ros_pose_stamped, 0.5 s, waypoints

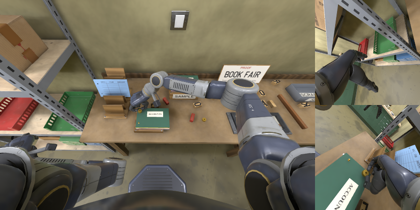R 451 102 58, 0 0 -100, -16 99 0, 5, tips 14 33 107, 20 62 108, 6 44 70, -9 40 63, -21 39 57. L 227 543 85, -7 34 -94, -85 -51 -13, 96, tips 15 12 123, 21 -106 124, 4 -106 125, -13 -107 122, -28 -104 102. Base. Head 0 56. Camera 105 0 628, 56 0 -83, 0 -100 0
right_pose: {position: {x: 0.4505, y: 0.1019, z: 0.0584}, orientation: {x: 0.079, y: -0.997, z: -0.002, w: 0.001}}
right_gripper: {position: 0.0051}
right_thumb: {thumb_x: 0.0144, thumb_y: 0.0327, thumb_z: 0.1074}
right_index: {index_x: 0.0197, index_y: 0.0618, index_z: 0.1085}
right_middle: {middle_x: 0.0065, middle_y: 0.0438, middle_z: 0.0696}
right_ring: {ring_x: -0.0093, ring_y: 0.0401, ring_z: 0.0630}
right_little: {little_x: -0.0210, little_y: 0.0392, little_z: 0.0568}
left_pose: {position: {x: 0.2272, y: 0.5430, z: 0.0849}, orientation: {x: -0.862, y: 0.475, z: 0.112, w: 0.135}}
left_gripper: {position: 0.0960}
left_thumb: {thumb_x: 0.0151, thumb_y: 0.0120, thumb_z: 0.1231}
left_index: {index_x: 0.0211, index_y: -0.1057, index_z: 0.1242}
left_middle: {middle_x: 0.0040, middle_y: -0.1062, middle_z: 0.1253}
left_ring: {ring_x: -0.0125, ring_y: -0.1069, ring_z: 0.1215}
left_little: {little_x: -0.0281, little_y: -0.1044, little_z: 0.1022}
base: {forward: 0.0000, left: 0.0000, turn_left: 0.000}
head: {pan: 0.001, tilt: 0.977}

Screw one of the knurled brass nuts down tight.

right_pose: {position: {x: 0.4484, y: 0.1028, z: 0.0567}, orientation: {x: 0.073, y: -0.997, z: -0.004, w: 0.001}}
right_gripper: {position: 0.0113}
right_thumb: {thumb_x: 0.0193, thumb_y: 0.0289, thumb_z: 0.1062}
right_index: {index_x: 0.0169, index_y: 0.0664, index_z: 0.1078}
right_middle: {middle_x: 0.0065, middle_y: 0.0438, middle_z: 0.0689}
right_ring: {ring_x: -0.0094, ring_y: 0.0402, ring_z: 0.0630}
right_little: {little_x: -0.0207, little_y: 0.0392, little_z: 0.0569}
left_pose: {position: {x: 0.2274, y: 0.5431, z: 0.0850}, orientation: {x: -0.862, y: 0.475, z: 0.112, w: 0.135}}
base: {forward: 0.0005, left: -0.0006, turn_left: 0.001}
